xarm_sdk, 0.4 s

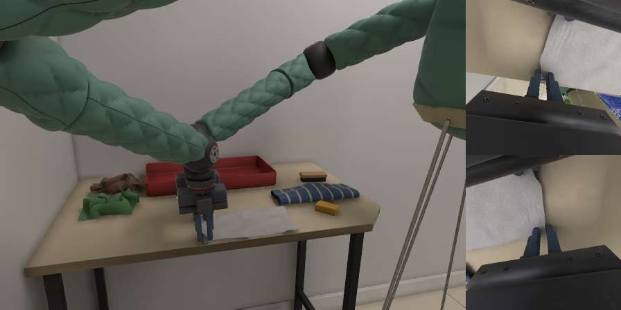R 613 247 14, -3 -3 -100, 47 88 -4, 14. L 523 296 14, -1 -4 -100, -47 -88 4, 14. Base. Camera -55 697 417, 73 -62 -28, -65 -76 0
right.set_servo_cartesian([613.0, 246.8, 13.9, -177.9, -0.6, 152.2])
right.set_gripper_position(112)
left.set_servo_cartesian([523.0, 295.6, 14.1, 177.8, -0.6, -28.0])
left.set_gripper_position(105)
base.move(0.0, 0.0, 0.0)

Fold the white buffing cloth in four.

right.set_servo_cartesian([611.9, 244.7, 12.5, -177.8, -0.7, 152.2])
right.set_gripper_position(33)
left.set_servo_cartesian([521.6, 293.7, 12.7, 178.2, -0.7, -28.0])
left.set_gripper_position(32)
